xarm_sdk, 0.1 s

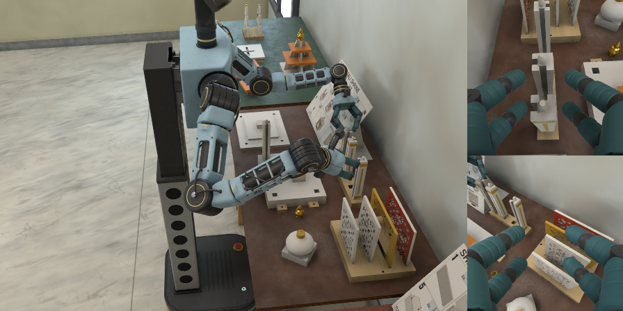R 411 -384 367, 67 47 -57, 58 -82 0, 38, tips 19 -27 131, 19 27 131, -19 27 131, -19 -27 131. L 562 27 196, 1 -80 -60, -100 3 -5, 37, tips 19 26 131, 19 -27 131, -19 -27 131, -19 26 131. Base. Camera 24 -1365 1198, 6 79 -62, 99 -10 -3
right.set_servo_cartesian([411.1, -383.9, 367.3, -179.8, -55.3, 35.1])
right.set_gripper_position(286)
right.move_thumb(18.7, -26.8, 131.3)
right.move_index(18.6, 26.9, 130.8)
right.move_middle(-18.6, 26.8, 130.8)
right.move_ring(-18.6, -27.2, 131.4)
left.set_servo_cartesian([562.5, 27.4, 195.7, -175.1, -52.8, -95.5])
left.set_gripper_position(279)
left.move_thumb(18.6, 26.2, 131.2)
left.move_index(18.6, -26.7, 131.1)
left.move_middle(-18.6, -26.7, 131.1)
left.move_ring(-18.6, 26.2, 131.3)
base.move(0.0, 0.0, 0.0)

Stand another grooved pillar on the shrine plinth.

right.set_servo_cartesian([411.0, -383.5, 367.4, -179.8, -55.3, 35.1])
right.set_gripper_position(285)
right.move_index(18.6, 27.1, 130.8)
right.move_middle(-18.6, 26.1, 130.7)
right.move_ring(-18.6, -26.8, 131.0)
left.set_servo_cartesian([565.2, 17.2, 194.5, -179.5, -56.8, -90.4])
left.set_gripper_position(280)
left.move_thumb(18.6, 26.3, 131.3)
left.move_index(18.6, -27.4, 131.3)
left.move_middle(-18.6, -27.4, 131.3)
left.move_ring(-18.6, 26.9, 131.3)
